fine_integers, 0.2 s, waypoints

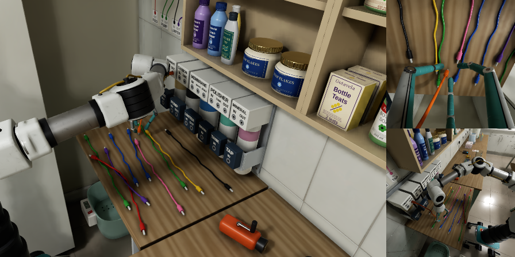R 603 108 61, -1 10 -99, -89 46 6, 41, tips 0 -27 200, 23 13 200, -23 13 200. Base. Camera 126 -899 780, 51 67 -54, 82 -57 8
60334,10842,6114,-16049,26469,1484,4078,0,-2669,19975,2330,1320,19982,-2342,1324,20006,0,0,0

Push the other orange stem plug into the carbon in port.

60631,11486,6107,-16077,26508,1210,3562,0,-2369,19975,2030,1120,19982,-1942,1124,20006,-5,2,0
